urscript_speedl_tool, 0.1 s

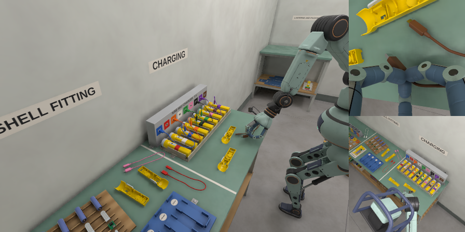R 389 645 794, -54 83 -9, 82 55 13, 0, tips 0 -9 130, 8 1 133, -8 1 133. Base. Camera 679, -2 53 85, 100 4 0

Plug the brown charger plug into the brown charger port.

speedl(in_tool([0.000, -0.020, -0.031, 0.00, 0.00, 0.00]), a=5)
rq_move(255)
set_thumb([0.000, 0.000, 0.000])
set_index([0.000, 0.000, 0.000])
set_middle([0.000, 0.000, 0.000])
set_base([0.000, 0.000, 0.00])
